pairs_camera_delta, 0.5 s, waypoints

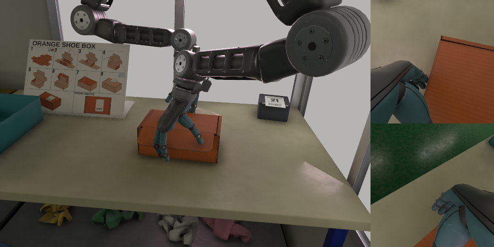R -7 68 797, 34 85 40, -90 42 -13, 88, tips 16 -5 124, 21 98 125, 4 99 125, -10 103 120. L -18 -53 979, -45 88 -15, -61 -42 -67, 96, tips 15 11 123, 19 -111 122, 4 -106 125, -12 -107 122. Base. Camera 495, 4 -90 -43

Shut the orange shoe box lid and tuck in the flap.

R: position x=+6 y=-36 z=+13 rotation rx=+3.6 ry=+1.0 rz=+0.7 grip=+1 thumb thumb_x=+0 thumb_y=+0 thumb_z=+0 index index_x=+0 index_y=+0 index_z=+0 middle middle_x=+0 middle_y=+0 middle_z=+0 ring ring_x=-5 ring_y=-9 ring_z=+2 | L: position x=-2 y=+2 z=-3 rotation rx=-0.8 ry=+0.3 rz=+0.6 grip=-5 thumb thumb_x=+0 thumb_y=+0 thumb_z=+0 index index_x=+4 index_y=+13 index_z=+5 middle middle_x=+0 middle_y=+0 middle_z=+0 ring ring_x=+0 ring_y=+0 ring_z=+0 | base forward=+0 left=+0 turn_left=+0.0
